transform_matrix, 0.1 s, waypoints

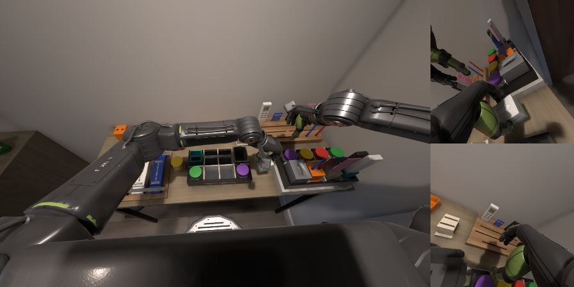R 427 -319 201, 0 0 -100, 97 -25 0, 57, tips 15 11 125, 24 83 126, 6 83 126, -10 40 66, -22 39 59. L 357 -227 103, 1 -1 -100, -15 99 -1, 44, tips 15 -16 124, 24 -75 125, 6 -75 125, -10 -41 59, -21 -40 54. Base. Head -3 56. Camera 94 -8 621, 56 -3 -83, -6 -100 0
right matrix: 0.253 0.968 0.001 0.427 0.968 -0.253 -0.002 -0.319 -0.001 0.001 -1.000 0.201; gripper: 0.057; thumb: 0.015 0.011 0.125; index: 0.024 0.083 0.126; middle: 0.006 0.083 0.126; ring: -0.010 0.040 0.066; little: -0.022 0.039 0.059
left matrix: -0.988 -0.154 0.013 0.357 -0.154 0.988 -0.007 -0.227 -0.012 -0.009 -1.000 0.103; gripper: 0.044; thumb: 0.015 -0.016 0.124; index: 0.024 -0.075 0.125; middle: 0.006 -0.075 0.125; ring: -0.010 -0.041 0.059; little: -0.021 -0.040 0.054
base: 0.000 0.000 0.000
head: -0.060 0.973

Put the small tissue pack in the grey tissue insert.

right matrix: 0.253 0.968 0.002 0.427 0.968 -0.253 -0.003 -0.319 -0.002 0.002 -1.000 0.201; index: 0.024 0.083 0.125; little: -0.021 0.040 0.059
left matrix: -0.988 -0.152 0.004 0.364 -0.152 0.988 0.002 -0.213 -0.004 0.002 -1.000 0.147; gripper: 0.029; thumb: 0.015 -0.021 0.124; index: 0.023 -0.072 0.125; middle: 0.006 -0.072 0.125
head: -0.061 0.961
